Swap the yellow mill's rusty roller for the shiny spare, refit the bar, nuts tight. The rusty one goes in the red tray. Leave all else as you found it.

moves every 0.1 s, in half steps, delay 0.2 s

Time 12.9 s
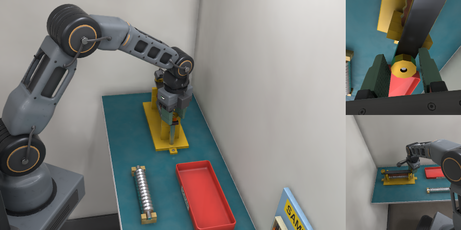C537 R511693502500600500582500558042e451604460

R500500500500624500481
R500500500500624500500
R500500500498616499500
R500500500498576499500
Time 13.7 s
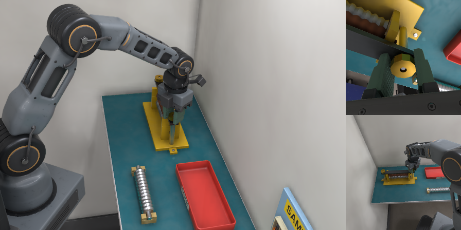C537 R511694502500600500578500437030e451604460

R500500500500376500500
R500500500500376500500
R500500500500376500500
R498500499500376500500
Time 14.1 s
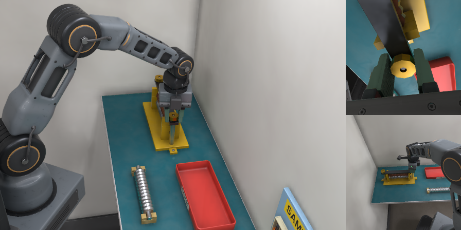C537 R511693502500600500599500517030e451604460

R498500499500376500500
R498500499500376500500
R498500499500376500500
R498500499500376500500
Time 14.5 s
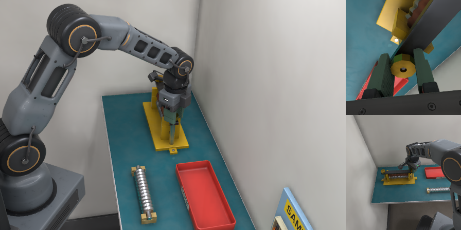C537 R511693502500600500549500587030e450603460

R498500499500376500500
R498500499500374500500
R498500499500374500500
R498500499500374500500
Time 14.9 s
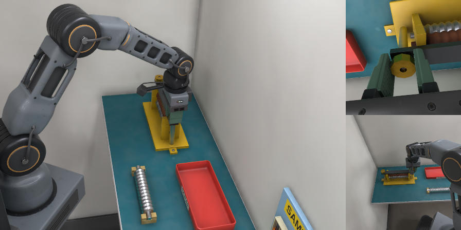C537 R511693502500600500462500593030e451603460

R498500499500376500500
R498500499498378499500
R500500497498376499500
R500500497498374499500
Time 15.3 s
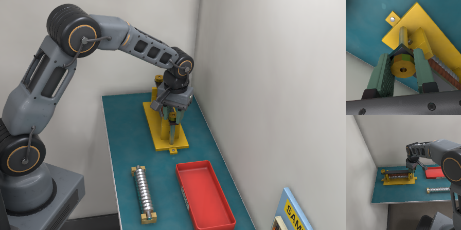C537 R511693502500600501404500528030e451603460

R500500497498374499500
R500500497498376499500
R500500497498378499500
R500500497500376500500
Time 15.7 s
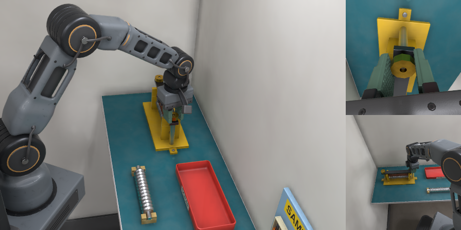C537 R511693502500600500418500442030e451603460

R500500497500374500512
R501500498500376500500
R501500498500384500500
R501500498500426500500
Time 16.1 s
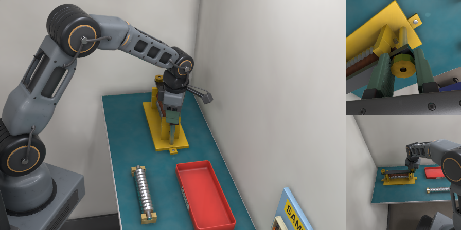C537 R511693502500600500494500400030e451603460

R500500500500472500500
hold
R500498500500500500500
hold
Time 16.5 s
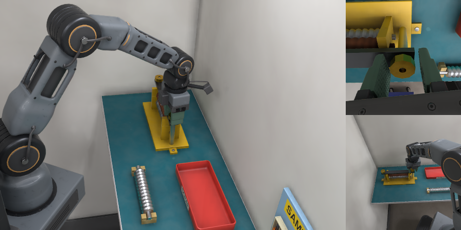C537 R511693502500600500537500407042e451603460

R500500500
hold
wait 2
R500500500500550500500
R500500500500600500500
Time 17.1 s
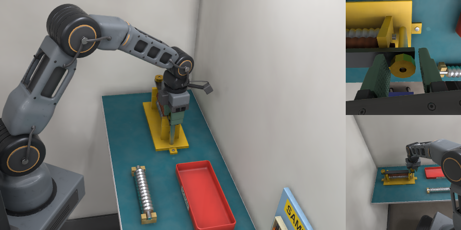C537 R511693502500600500537500407042e451603460

R500500500501622498500
R500500500500622500500
R499500502500624500500
R500500500500626500500
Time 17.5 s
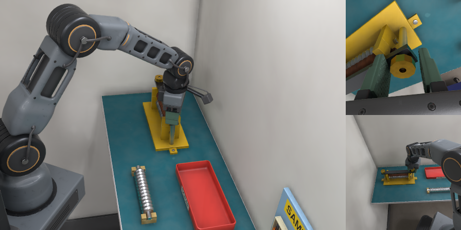C537 R511693502500600500471500404042e450603459

R500500500500624500500
R500500500500624500500
R500500500500624500500
R500500500500626500500
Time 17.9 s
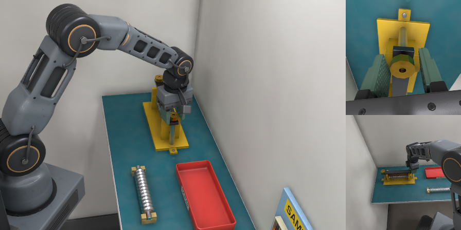C537 R511693502500600500407500462042e450603459

R500500500500624500500
R500500500500624500500
R500500500500624500500
R500500500500626500500
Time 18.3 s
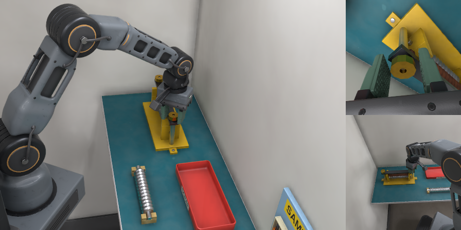C537 R511693502500600500413500549042e450603460

R500500500500624500500
R500500500500624500500
R500498500501624498500
R500500500501624498500
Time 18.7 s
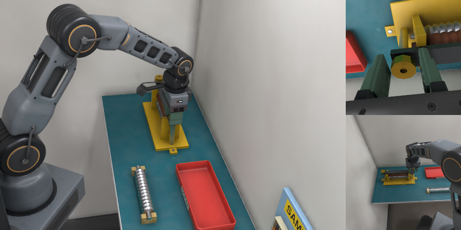C537 R511693502500600500484500599042e450603460

R500500500500624500500
R500500500502624501500
R500500500500624500500
R500500500500624500500
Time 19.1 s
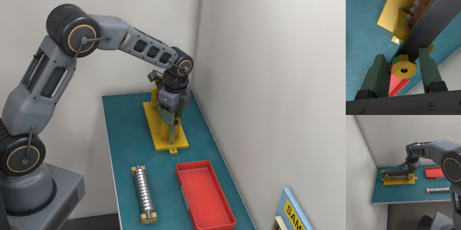C537 R511693502500600500567500574042e450603460

R500500500500624500500
R500500500501624498481
R500500500501624498500
R500500500500616500500
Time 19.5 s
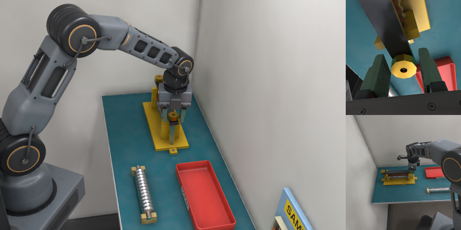C537 R511693502500600500600500494042e450603460

R500500500500574500500
R499500502500520500500
R500500500500454500500
R500500500500404500500
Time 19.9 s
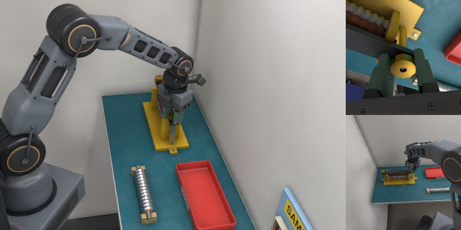C537 R511693502500600500575500434030e450603460

R500500500500382500490
R499500502500378500500
R499500502500376500500
R499500502500376500500
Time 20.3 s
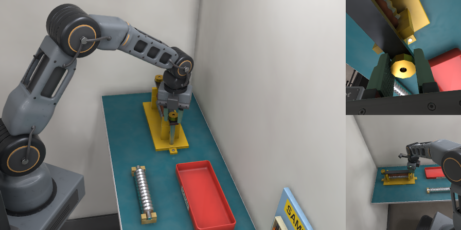C537 R511693502500600500600500494030e450603459

R497500500500376500500
R497500500498376499500
R497500500498374499500
R497500500500376500500
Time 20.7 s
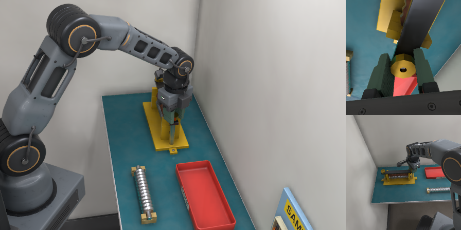C537 R511693502500600500567500574030e450603459

R497500500499376502500
R497500500499376502500
R496500499500374500500
R497500498500374500500
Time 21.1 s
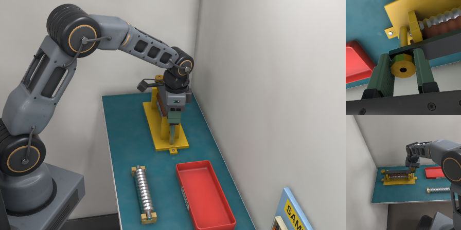C537 R511693502500600500484500599030e450603460

R497500498497376500500
R497500498497376500500
R497498498497376500500
R497498498498376499500
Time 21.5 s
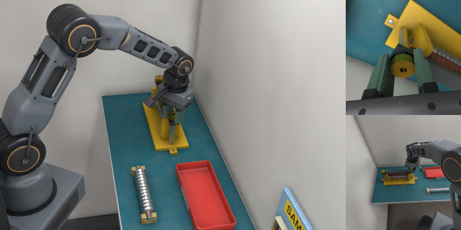C537 R511693502500600500412500548030e450603460

R498498499498376499500
R498498499498376499500
R498500499498376499500
R498500499500374500500
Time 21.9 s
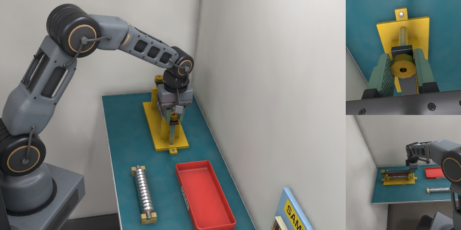C537 R511693502500600500407500462030e450603460

R498500499500376500500
R498500499500376500512
R498500499500376500500
R500500500500384500500
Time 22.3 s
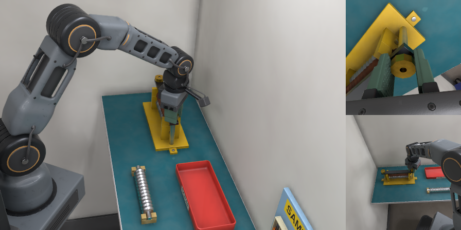C537 R511693502500600500472500404030e450603460

R500500500500426500500
R500498500500472500500
hold
R500500500500500500500
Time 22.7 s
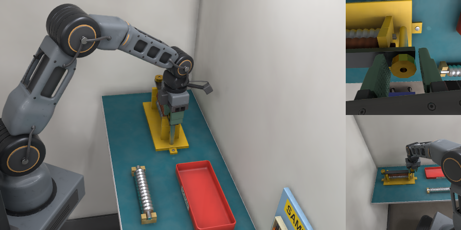C537 R511693502500600500537500407042e450603460

hold
hold
hold
R500500500500550500500
R500500500500600500500
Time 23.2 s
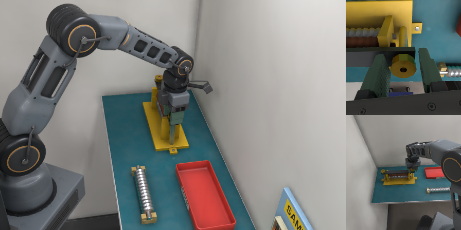C537 R511693502500600500538500407042e450603460

R500500500500622500500
R500498500500624500500
R500498500500624500500
R500500500500624500500
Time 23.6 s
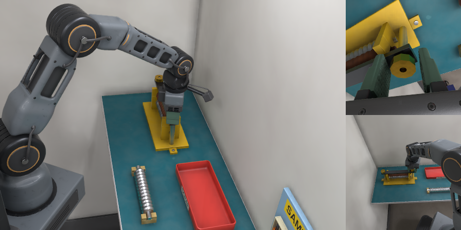C537 R511693502500600500482500402042e450603460

R500500500500626500500
R500500500500624500500
R500500500500622500500
R500500500500624500500
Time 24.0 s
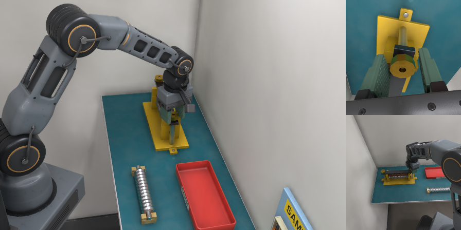C537 R511693502500600500412500453042e450603459

R500500500500624500500
R500500500500624500500
R500500500500624500500
R500500500500624500500
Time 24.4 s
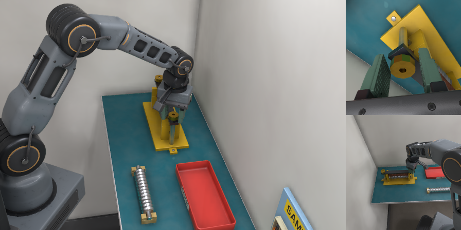C537 R511693502500600500408500539042e450603459

R500500500500624500500
R500500500500624500500
R500500500500624500500
R500500500501624498500
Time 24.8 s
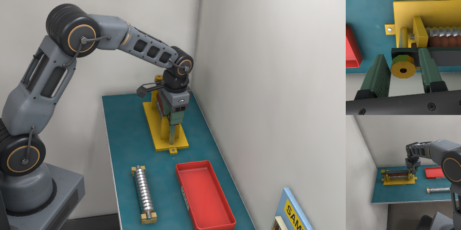C537 R511693502500600500473500596042e450603460

R500500500501624498500
R500500500500626500500
R500500500502624501500
R500500500500624500500
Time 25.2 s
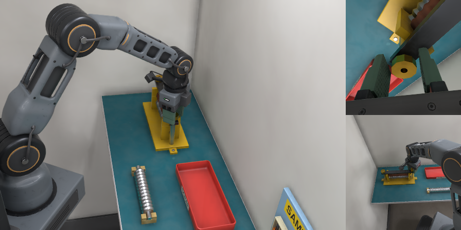C537 R511693502501600500558500581042e450603459

R500500500500624500500
R500500500500624500481
R500500500501624498500
R500498500501616498500
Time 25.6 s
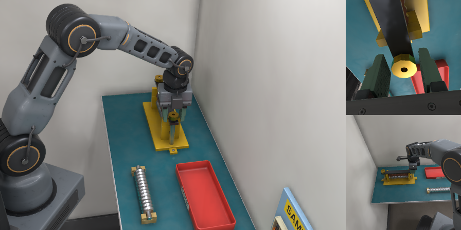C537 R511693502500600500600500505042e450603460

R500500500500574500500
R500500500500520500500
R500500500500456500500
R500500500500406500500
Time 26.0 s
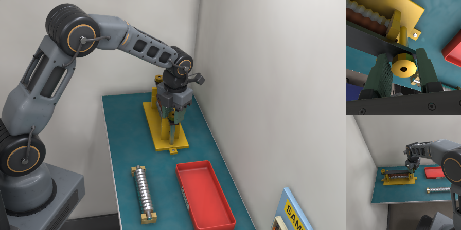C537 R511693502500600500576500435031e450603459

R500500500500380500500
R500500500500376500490
R499500502499374502500
R497500500498376499500
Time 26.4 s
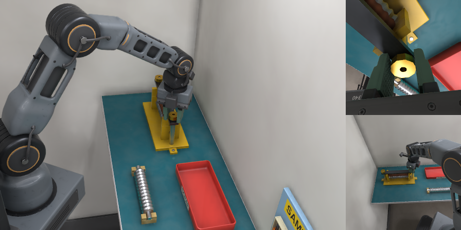C537 R511693502500600500599500483030e450603459

R497500500498376499500
R497500500500376500500
R497500500500376500500
R497500500500376500500
